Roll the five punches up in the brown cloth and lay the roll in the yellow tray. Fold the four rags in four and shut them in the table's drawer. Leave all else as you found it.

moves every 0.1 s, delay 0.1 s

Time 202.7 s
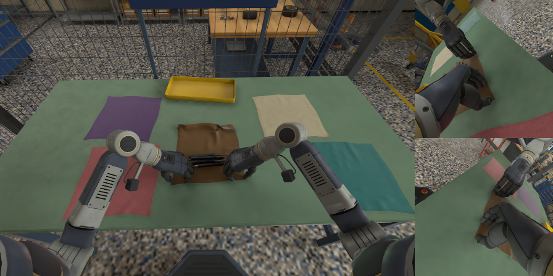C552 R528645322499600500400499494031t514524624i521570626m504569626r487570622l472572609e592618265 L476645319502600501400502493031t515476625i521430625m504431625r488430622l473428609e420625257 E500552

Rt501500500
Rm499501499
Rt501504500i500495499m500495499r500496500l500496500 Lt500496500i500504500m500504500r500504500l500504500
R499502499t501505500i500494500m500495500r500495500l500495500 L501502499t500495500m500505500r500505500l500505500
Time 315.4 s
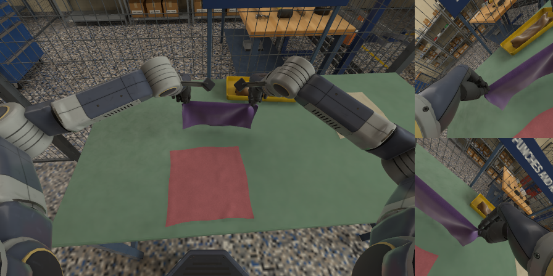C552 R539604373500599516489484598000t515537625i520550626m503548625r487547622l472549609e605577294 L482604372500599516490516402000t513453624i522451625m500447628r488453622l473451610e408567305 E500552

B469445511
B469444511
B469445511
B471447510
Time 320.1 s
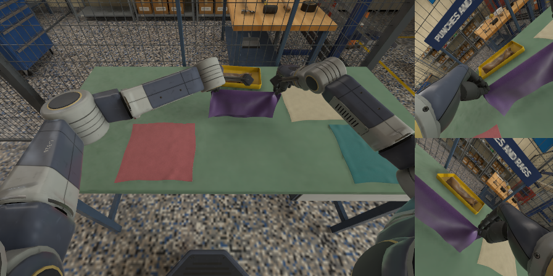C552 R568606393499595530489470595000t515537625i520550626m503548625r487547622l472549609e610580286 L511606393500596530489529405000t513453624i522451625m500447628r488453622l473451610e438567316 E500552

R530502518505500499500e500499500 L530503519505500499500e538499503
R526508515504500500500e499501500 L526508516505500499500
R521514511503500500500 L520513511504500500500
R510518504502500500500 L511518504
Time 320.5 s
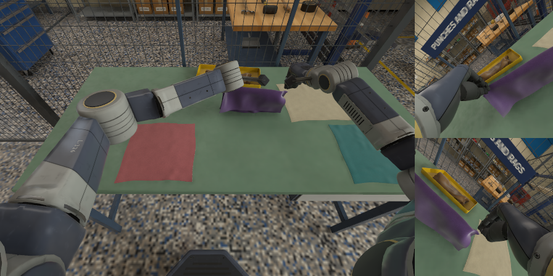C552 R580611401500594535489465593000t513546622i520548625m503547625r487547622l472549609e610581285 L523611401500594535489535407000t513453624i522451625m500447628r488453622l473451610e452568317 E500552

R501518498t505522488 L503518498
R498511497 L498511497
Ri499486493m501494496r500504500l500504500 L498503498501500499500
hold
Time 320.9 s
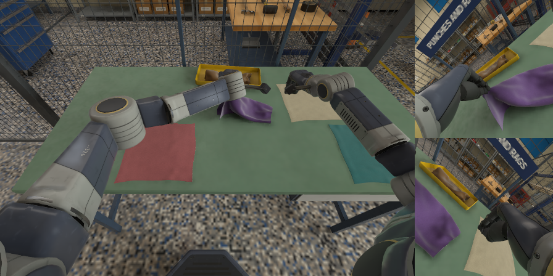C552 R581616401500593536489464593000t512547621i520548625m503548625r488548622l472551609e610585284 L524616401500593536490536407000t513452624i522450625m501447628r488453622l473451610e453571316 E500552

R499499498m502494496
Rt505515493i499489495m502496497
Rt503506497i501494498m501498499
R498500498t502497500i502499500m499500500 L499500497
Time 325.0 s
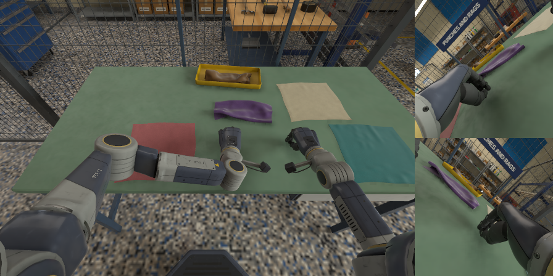C552 R581642360500584554489446583000t512541622i522548625m504550626r487551622l472553609e601614234 L524643360500584555490554417000t512456621i523449626m503449626r488449622l473447610e445593309 E500552

hold
R496495501498500500500t501495501i501509502m500504500r500505501l499505501 L494495502498500500500t499505502i500496501m500496500r499495501l499495501
R491490505496500500500t501483502i501520504m500513502r500514501l498514502 L488489506495500500500t499519503i500483503m499487501r499486501l498488501e488490504
R485485509494500500500t501473502i501529502m500527501r500525500l499523501 L483484510492500500500t499531502i502470502m499477501r500475500l499474500e481484506
R481482511492500500500t501477500i501527500m500523500l501523499 L479481513491500500500t500527501i501473500m500478500l500477499
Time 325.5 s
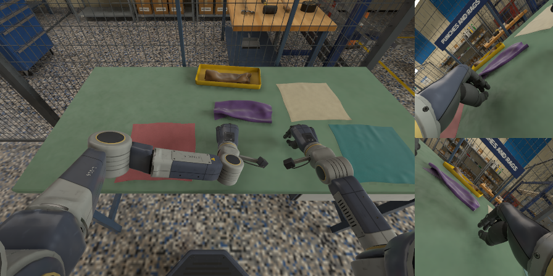C552 R577639362499587549489451586023t513526624i523565629m504563627r487564623l470567611e600615239 L520639362500587549490548413021t511472624i524436629m503436627r487436623l471434611e440589310 E500552

R479481512491500499500i499516497m500513498r500511499e506496535 L476480515490500500500t501516500i499484499m501487499r501489499l501485499
R479482513490501499500t501495500m500507499r500508499l502508499e508491540 L475481516489501500500t502506500i498492498m501491499r500492499l501493499
R477484514489502500500 L474484518489502500500i498498498
R476487514489502500500t501500501i499500499m500503500 L472488519489502500500t502500500
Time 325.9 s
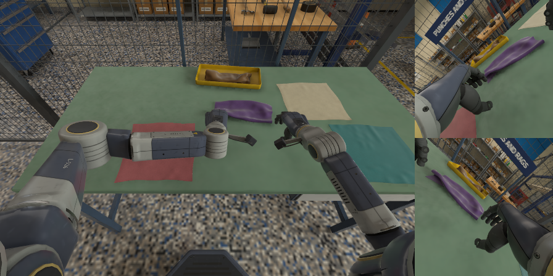C552 R568632367500594535490465593052t514513624i522580626m504579626r487579621l472583610e603612255 L509632369500594534488534407053t513488624i522419626m504420626r487420621l472418609e429582311 E500552

R475489514489503500500 L471490519489502500500i499500499e479483499
R474491515489503501500 L471492519489503500500e481482499
R473491515489503501500 L472493519490503500500
R475492514489503500500 L473493519490503501500t501499500
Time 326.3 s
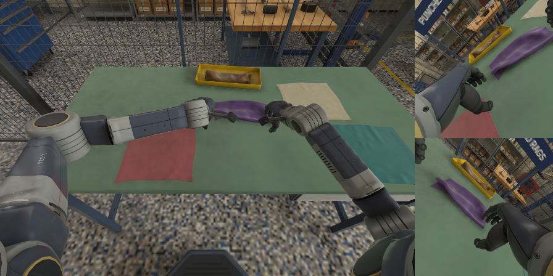C552 R556628374500599516495484599052t515513624i521580625m504580626r487581621l473583610e602604275 L496628378501599516484516403054t514488624i521419625m504419626r487419621l472417609e420575310 E500552

R478493511491503500500 L476493516491502501500i499501500
R483494509493502500500 L481494512493502500500
R490496505496501500500 L489496506496501499500
L496498502
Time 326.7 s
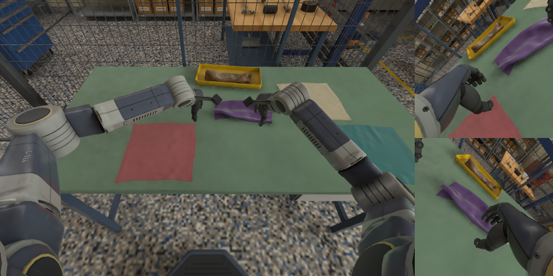C552 R550627377501600507498493600052t515513624i521580625m504580626r487581621l473583610e598598287 L489626382501600507482507402052t515487624i521420625m504419626r487419621l472417609e417572309 E500552

L499499499500500500500
hold
hold
L500500499
hold
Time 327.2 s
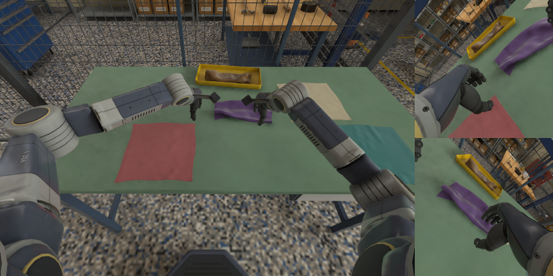C552 R550627377501600507498493600052t515513624i521580625m504580626r487581621l473583610e598598287 L489626382501600507482507402052t515487624i521420625m504419626r487419621l472417609e417572309 E500552

L500501499
hold
hold
hold
R499499499 B502498500
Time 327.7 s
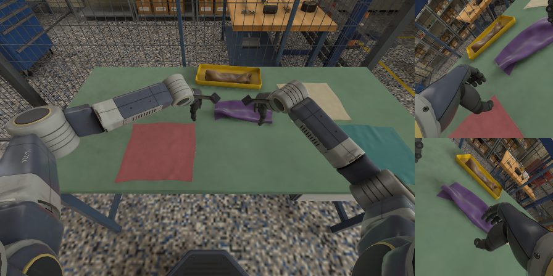C552 R550627377501600507498493600052t515513624i521580625m504580626r487581621l473583610e598598287 L489627383501600507482507402052t515487624i521420625m504419626r487419621l472417609e417572309 E500552

B510491500
B521480500
R503502502 B530470499
B534466499
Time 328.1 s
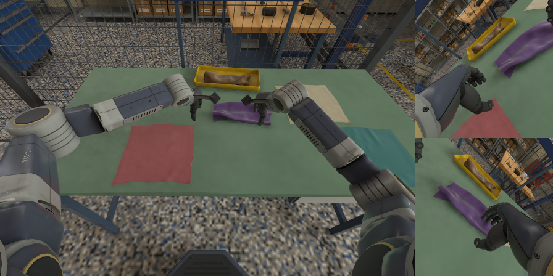C551 R551626378501600508498492600052t515513624i521580625m504580626r487581621l473583610e601598291 L490626384502600507482508402052t515487624i521420625m504419626r487419621l472417609e422572313 E500552

B533467500
B526474500
B515486500
hold
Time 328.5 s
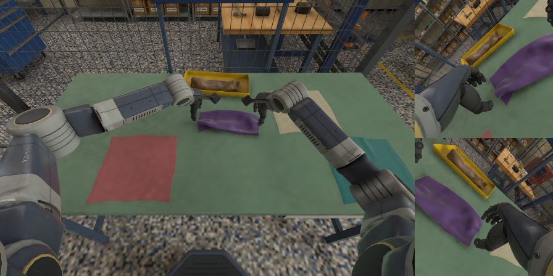C552 R549627376500600507498493600052t515513624i521580625m504580626r487581621l473583610e596598285 L489627381501600506481506402052t515487624i521420625m504419626r487419621l472417609e415572308 E500552

hold
L497499497500500500500
L502501501
hold
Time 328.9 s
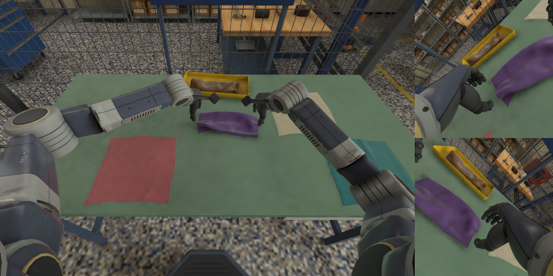C552 R550626377501600507498493600052t515513624i521580625m504580626r487581621l473583610e599599288 L490627383501600507482507402052t515487624i521420625m504419626r487419621l472417609e419572310 E500552

hold
hold
hold
hold
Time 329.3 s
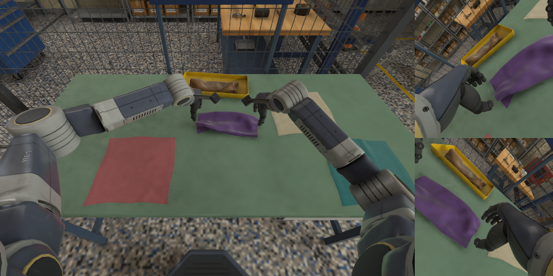C552 R550627377501600507498493600052t515513624i521580625m504580626r487581621l473583610e598598287 L489627382501600507482507402052t515487624i521420625m504419626r487419621l472417609e418572309 E500552

hold
R499502498 L502502499
R497504496499501500500 L504504498
R496506494498502500500 L505506498499501500500
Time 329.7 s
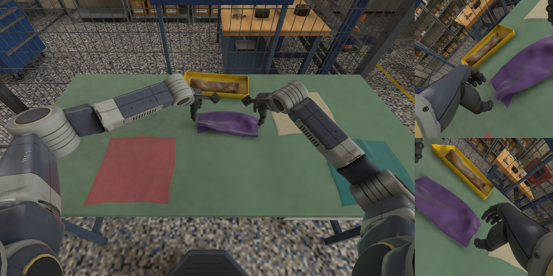C552 R550627377501600507498493600052t515513624i521580625m504580626r487581621l473583610e597599287 L490628382501600507482507402052t515487624i521420625m504419626r487419621l472417609e418572310 E500552

R495507493497502500500 L506507498
R495509492497502500500 L506507497499501500500
R495510492497502500500 L506508497499501500500
R495509492497502501500 L506508497499502500500
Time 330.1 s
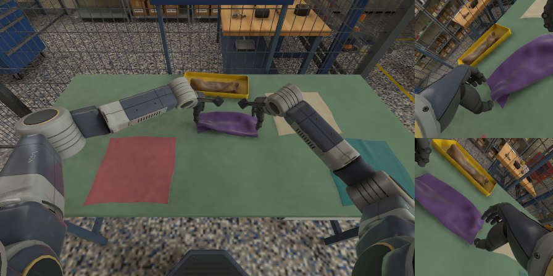C552 R548632373501600502502498600052t515513624i521580625m504580626r487581621l473583610e596601287 L493631382501600505480505402052t515487624i521420625m504419626r487419621l472417609e421574310 E500552

R495510493497502501500 L505509498
R496511494498502500500 L504509498499501500500
R497511495 L503510498
R498512497499500500500 L502510498
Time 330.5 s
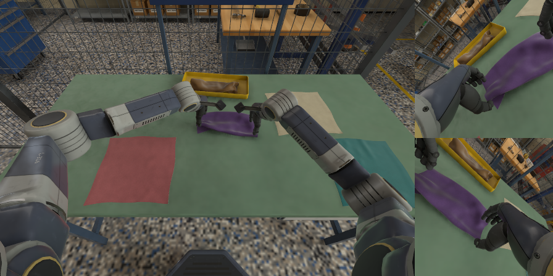C552 R546637371500600499504501600052t515513624i521580625m504580626r487581621l473583610e594603286 L495636381501600503478503403052t515487624i521420625m504419626r487419621l472417609e423576310 E500552

R499512498 L501510499
R499512498 L500510499e503503500
R499511498 L499510499e502502500
R500509499 L499508499
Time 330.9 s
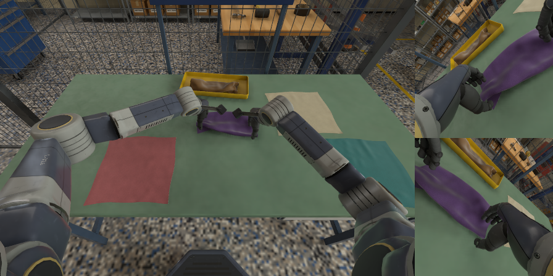C552 R546642371500600498504502600052t515513624i521580625m504580626r487581621l473583610e593605284 L495641381501600503478503403052t515487624i521420625m504419626r487419621l472417609e423578310 E500552

R500507499 L500506499
hold
hold
hold
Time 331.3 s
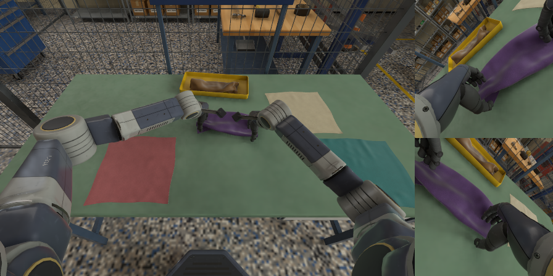C552 R546644371500600498504502600052t515513624i521580625m504580625r487581621l473583610e593606284 L495642381501600503478503403052t515487624i521420625m504419626r487419621l472417609e424579310 E500552

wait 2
R500501499 L499498499
Re501497502
Rm500501500
hold
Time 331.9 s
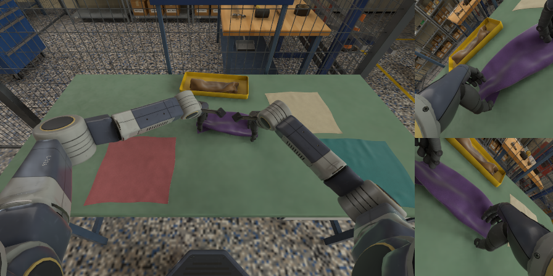C552 R546644371500600498504502600052t515513624i521580625m504580625r487581621l473583610e594605284 L495642381501600503478503403052t515487624i521420625m504419626r487419621l472417609e424579310 E500552

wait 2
Rt500505500i500495500m500496500r500495500l500497500 Lt500495501i500505500m500506500r500505500l500505500
Rm500495500
Rt500505500i500495500r500495500l500497500 Li500505500m500506500r500505500
Rt500504500i500495500m500496500r500495500l500497500 Lt500496500i500505500m500506500r500505500l501505500
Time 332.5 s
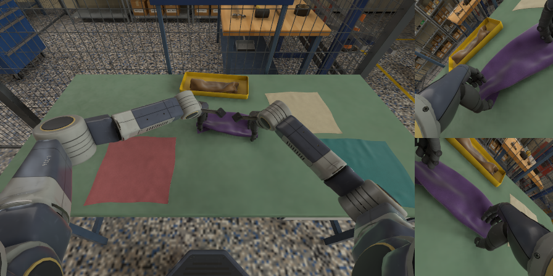C552 R546644371500600498504502600044t515517624i521576625m504576625r487576621l473580610e594605284 L495642381501600503478503403044t515483625i521424626m504424626r487423621l472422609e424579310 E500552

Rt500504500m500496500r500495500l500497500 Lt500496500i500505500m500506500r500505500
Rt500504500i500496500m500496500r500495500l500497500 Lt500495500i500505500m500506500r500505500l500505500
Rt500504500i500496500m500496501r500495500l500497500 Lt500495500i501506500m500506500r500505500l500504500
Rt500504500i500496500m500496501r500496500l500496500 Lt500495500i501506500m500506500r500505500l500505500
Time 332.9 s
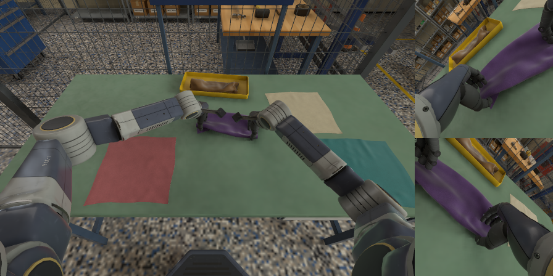C552 R546644371500600498504502600035t515521625i521571625m504572625r487571621l472577610e594605284 L495642381501600503478503403033t515478625i521430626m504431626r487429621l472427609e424579310 E500552

Rt500505500i500496500m500496500r500496500 Lt500495500i500506500m500506500r500505500l500505500
Rt500505500i500496500m500495500r500496500l500496500 Lt500494500i500506500m500506500r500505500l500505500
Rt500505500i500496500m500495500r500496500l500496500 Lt500494500i500506500m500506500r500505500l500505500
Rt500505500i500496500m500496500r500496500l500496500 Lt500494500i500506500m500506500r500505500l500505500
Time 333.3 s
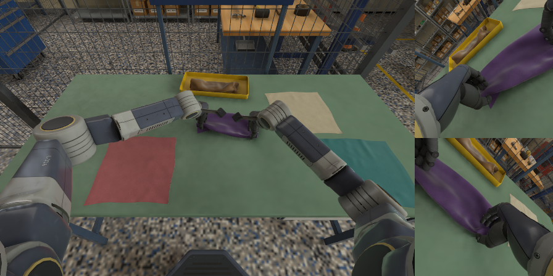C552 R546644371500600498504502600023t515527625i521566625m504565625r487565621l472571610e594605284 L495642381501600503478503403017t515471625i521439626m504440626r487436621l472434609e424579310 E500552

Rt500505500i500496500m500496500r500496500l500495500 Lt500494500i500506500m500506500r500505500l500505500
Rt499505500i500496500m500496500r500496500l500495500 Lt500494500i500506500m500507500r500505500l500505500
Rt499505499i500496500m500496500r500496500l500494500 Lt500494499i500507499m500507499r500505500l500506500
Rt500505499i500496500m500496500r500496500l500494500 Lt500493499i500507499m500507499r500505500l500506500
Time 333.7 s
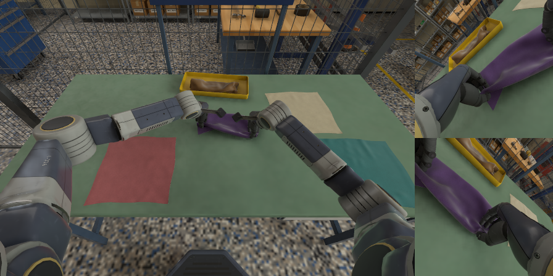C552 R546644371500600498504502600013t515533625i521561625m504560625r487560621l472565610e594605284 L495642381501600503478503403004t515465625i521446626m504447626r487443622l472440609e424579310 E500552

Rt500505500i500496500m500496500r500495500l500494500 Lt500493499i500506499m500506499r500505500l500506500
Ri500496500m500496500r500495500l500494500 Li500505499r500505500l500506500
Rt500503500i500496500m500496500r500495500l500494500 Lt500492498i499504499r500508500l500507500
Rt500505500i500496500m500496500r500495500l500494500 Lt501479493i498511496m501507497
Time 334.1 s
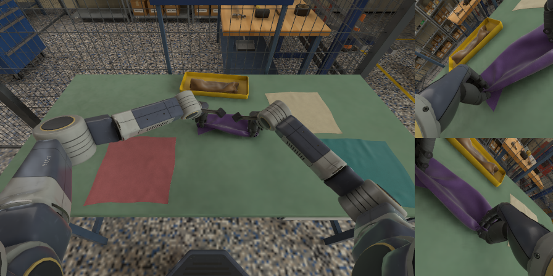C552 R546644371500600498504502600004t515537625i521557625m504556625r487555621l472559610e594605284 L495642381501600503478503403000t516465626i522448626m503450627r487448622l472447610e424579310 E500552

Rt500505500i500495500m500496500r500495500l501494499 Lt503468486i498517492m502511494
Rt500506500i500495500m500495500r500495500l501494499 Lt503465483i498519491
Rt500506500i500494500m500495500r500496500l500495500 Lm501512493
Rt500504498i500493498m500494499l500497500 Lm500512494
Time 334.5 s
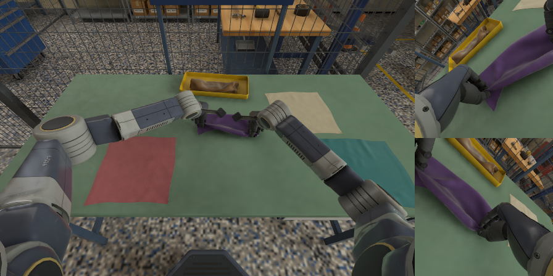C552 R546644371500600498504502600001t515537626i522554626m504553626r487549622l473551609e594605284 L495642381501600503478503403000t516463625i520449626m505450626r487453622l472451609e424579310 E500552

Rt500511497i499494498m500497499
Rt501524491i498488495m501493496 Lm497512494
Rt503537485i498484493m501491495
Rt504540482i498482492m501490495
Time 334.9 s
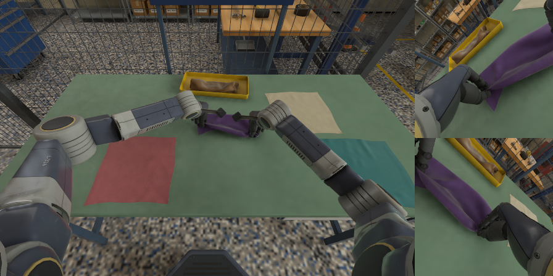C552 R546644371500600498504502600000t515536626i521551626m504551626r487547622l472549609e594605284 L495642381501600503478503403000t517463625i522449626m508450627r487454622l472451609e424579310 E500552

hold
hold
Ri498480491
hold
hold
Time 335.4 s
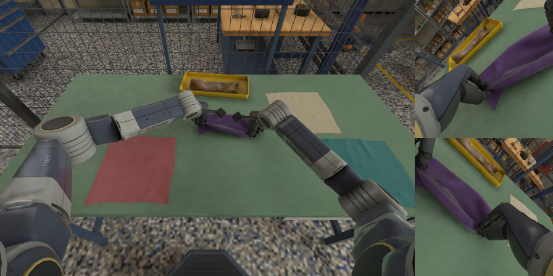C552 R546644371500600498504502600000t516539626i522553626m505552626r487547622l472549609e594605284 L495642381501600503478503403000t517463625i522449626m508450627r487454622l472451609e424579310 E500552

hold
Rm501489494
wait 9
R500498500 L500496499
R500494500 L500493498
R500490501 L500490498
